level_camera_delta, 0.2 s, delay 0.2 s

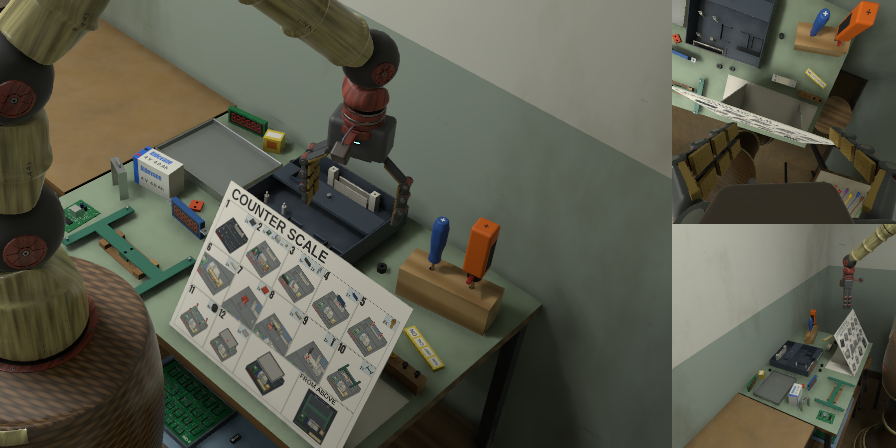R 103 1012 1188, 0 100 0, 93 0 -36, 132. Base. Camera 1367, 5 66 75, 100 -8 0

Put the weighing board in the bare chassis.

R499500499 B565567499
